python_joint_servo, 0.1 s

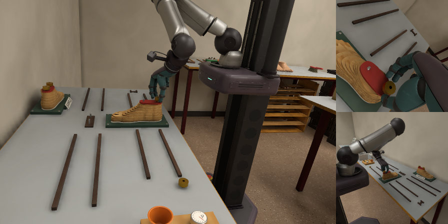R joints 18 61 69 124 98 -94 -10, 371 98 107, 0 0 -100, 31 -95 0, 31, tips 15 23 124, 24 70 125, 7 70 125, -10 40 66, -21 39 59. Torso joints 696. Base. Camera 561 948 378, -25 -90 -35, -97 23 10
arm.servo_j([0.321, 1.073, 1.210, 2.166, 1.707, -1.648, -0.176])
arm.gripper.move(0.031)
arm.move_thumb(0.015, 0.023, 0.124)
arm.move_index(0.024, 0.070, 0.125)
arm.move_middle(0.007, 0.070, 0.125)
arm.move_ring(-0.010, 0.040, 0.066)
arm.move_little(-0.021, 0.039, 0.059)
torso.move(0.696)
base.move(0.000, 0.000, 0.000)

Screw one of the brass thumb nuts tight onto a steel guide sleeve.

arm.servo_j([0.461, 1.001, 1.235, 2.396, 1.330, -1.444, -0.616])
arm.move_thumb(0.015, 0.023, 0.125)
arm.move_ring(-0.010, 0.040, 0.065)
arm.move_little(-0.022, 0.039, 0.059)
